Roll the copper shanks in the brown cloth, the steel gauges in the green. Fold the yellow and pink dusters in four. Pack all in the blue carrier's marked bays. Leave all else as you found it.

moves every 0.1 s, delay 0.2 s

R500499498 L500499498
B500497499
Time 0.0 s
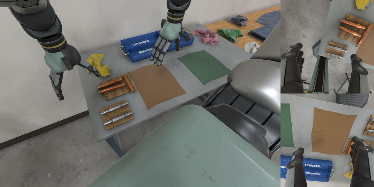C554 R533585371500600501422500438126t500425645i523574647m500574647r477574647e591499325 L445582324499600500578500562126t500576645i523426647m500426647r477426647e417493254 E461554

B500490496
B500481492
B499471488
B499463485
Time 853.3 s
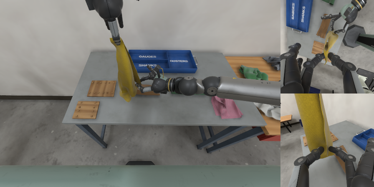C555 R502614350418538542545500589010t500483644i523602630m500511645r477599633e628564289 L482555349505599514520513403000t500510645i523423645m500494648r477422645e419489295 E500554

Rt500500501m500501501
Rt500504499i500501499m500495498r500502498
R500499499t500500501i500503497m500501501r500502498
Rt500504500m500500501
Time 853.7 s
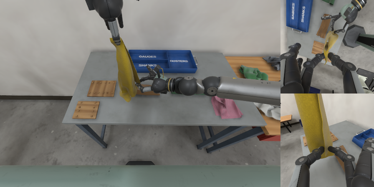C555 R502614350418538542545500589008t500484645i523599632m500510646r477601631e628564289 L482555349505599514520513403000t500510645i523423645m500494648r477422645e419489295 E500554

Rt500501500m500500501r500501499
Rt500501500m500501501
Rt500503500i500504496m500500501
Rt500504500m500497500
Rt500504500m500495500
Rt500504500m500495500
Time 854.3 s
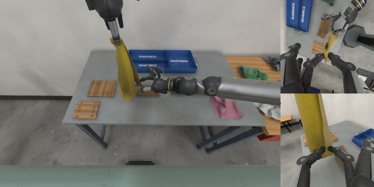C555 R503614350418538542545500589005t500487645i523598633m500509647r477602629e628564289 L482555349505599514520513403000t500510645i523423645m500494648r477422645e419489295 E500554

Rt500505500m500494500
Rt500506500m500493499
Rt500505499m500495498
Rt500509496i500504497m500487494r500499501
Rt500514493i500501500m500478489r500494505
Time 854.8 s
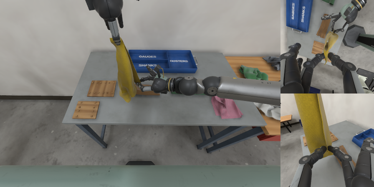C555 R503614350418538542545500589000t500490647i523598633m500508649r477602629e628564289 L482555349505599514520513403000t500510645i523423645m500494648r477422645e419489295 E500554

Rt500518490i500497503m500472484
Rt500518491i500493506r500494505
Ri500492506r500494505
Rr500493505
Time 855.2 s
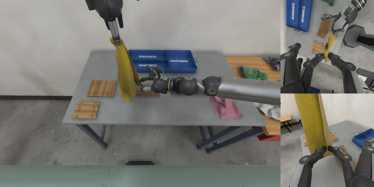C555 R503614350418538542545500589000t500490646i523597634m500507648r477597633e628564289 L482555349505599514520513403000t500510645i523423645m500494648r477422645e419489295 E500554

Ri500496503r500493505
Rr500494504
Rr500494504
hold
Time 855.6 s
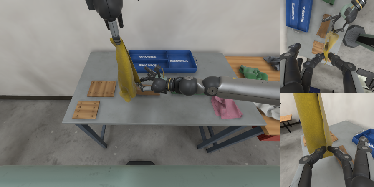C555 R503614350418538542545500589000t500490646i523589640m500507648r477590639e628564289 L482555349505599514520513403000t500510645i523423645m500494648r477422645e419489295 E500554

hold
hold
Ri500499500
hold
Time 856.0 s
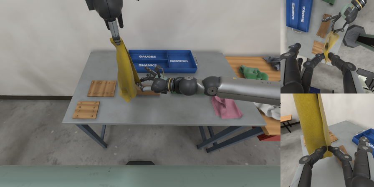C555 R503614350418538542545500589000t500490646i523589640m500507648r477585642e628564289 L482555349505599514520513403000t500510645i523423645m500494648r477422645e419489295 E500554

hold
Ri500496502
Ri500494503
Ri500494503
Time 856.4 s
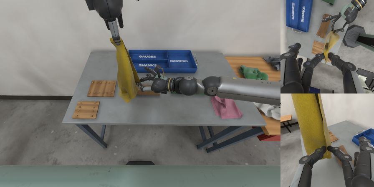C555 R503614350418538542545500589000t500490646i523588640m500507648r477585642e628564289 L482555349505599514520513403000t500510645i523423645m500494648r477422645e419489295 E500554

Ri500495503
Ri500495502
hold
hold
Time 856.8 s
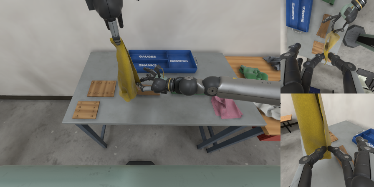C555 R503614350418538542545500589000t500490646i523581644m500507648r477585642e628564289 L482555349505599514520513403000t500510645i523423645m500494648r477422645e419489295 E500554

hold
hold
hold
hold
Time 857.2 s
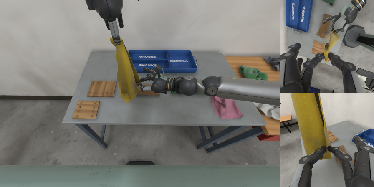C555 R503614350418538542545500589000t500490646i523578645m500507648r477585642e628564289 L482555349505599514520513403000t500510645i523423645m500494648r477422645e419489295 E500554

hold
hold
hold
hold
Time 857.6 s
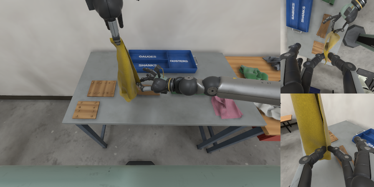C555 R503614350418538542545500589000t500490646i523578645m500507648r477585642e628564289 L482555349505599514520513403000t500510645i523423645m500494648r477422645e419489295 E500554

hold
hold
hold
hold
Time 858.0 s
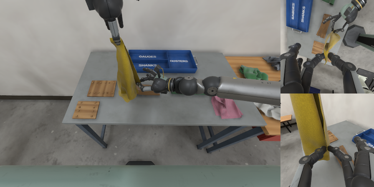C555 R503614350418538542545500589000t500490646i523578645m500507648r477585642e628564289 L482555349505599514520513403000t500510645i523423645m500494648r477422645e419489295 E500554

hold
hold
hold
hold
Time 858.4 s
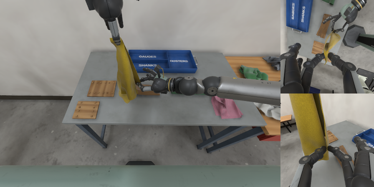C555 R503614350418538542545500589000t500490646i523578645m500507648r477585642e628564289 L482555349505599514520513403000t500510645i523423645m500494648r477422645e419489295 E500554

hold
hold
hold
hold
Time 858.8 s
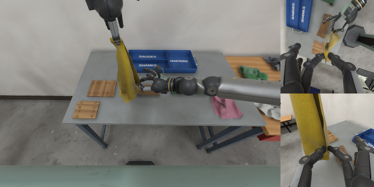C555 R503614350418538542545500589000t500490646i523578645m500507648r477585642e628564289 L482555349505599514520513403000t500510645i523423645m500494648r477422645e419489295 E500554

hold
hold
hold
hold
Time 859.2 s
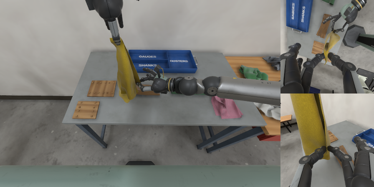C555 R503614350418538542545500589000t500490646i523578645m500507648r477585642e628564289 L482555349505599514520513403000t500510645i523423645m500494648r477422645e419489295 E500554

hold
hold
hold
hold
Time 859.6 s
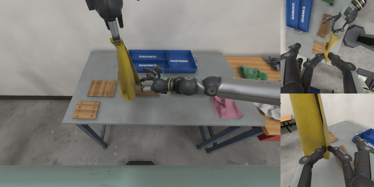C555 R503614350418538542545500589000t500490646i523578645m500507648r477585642e628564289 L482555349505599514520513403000t500510645i523423645m500494648r477422645e419489295 E500554

hold
hold
hold
hold
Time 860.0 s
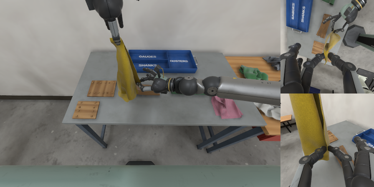C555 R503614350418538542545500589000t500490646i523578645m500507648r477585642e628564289 L482555349505599514520513403000t500510645i523423645m500494648r477422645e419489295 E500554

hold
R504498499500497498500 L498503497500502500500
R510496498499494495500 L497506496500504501500e498500500
R517493497497491491500 L495510496499506501500e499497497
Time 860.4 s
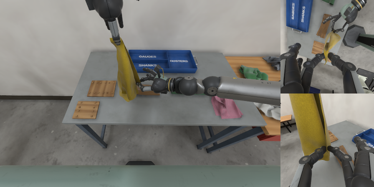C555 R503614350417538541545500589000t500490646i523578645m500507648r477585642e628564289 L482555349505599514519513403000t500510645i523423645m500494648r477422645e419489295 E500554

R522491496496489488500 L493512496499507501500e499496495
R524490496496487487500 L492513495499508502500e499495494
R522489497496487487500 L492513495498508502500e501495495
R520489497497489487500 L492512496498508502500e501496497
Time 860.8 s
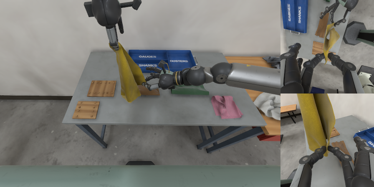C555 R511611349419551528532499595000t500490646i523578645m500507648r477585642e630556288 L480560348504599512510512401000t500510645i523423645m500494648r477422645e418488293 E500554

R517490496498490488500 L492511496498508502500e500499498
R516489496498490488500 L492511495498507502500e500501500
R515488496498490488500 L492512495498507502500e499503502
R512488496499490488500 L493511495498507501500e499503504
